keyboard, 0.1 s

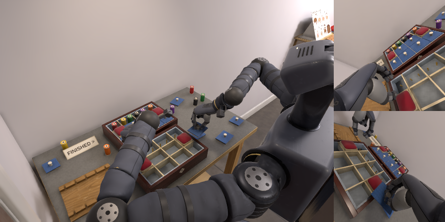R 148 649 739, -7 100 1, -89 -7 45, 3, tips 15 37 124, 24 57 126, 6 54 125, -10 42 56, -22 42 51. L -115 630 605, -1 100 0, 66 0 -75, 32, tips 15 -23 125, 24 -70 126, 7 -69 126, -10 -41 66, -21 -39 60. Base. Camera 776, 0 60 80, 100 0 0

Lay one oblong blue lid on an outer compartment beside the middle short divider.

R> a13 r3 s18 e1 j1 x3 L> a3 r2 w5 x4 thumb 0 -2 0
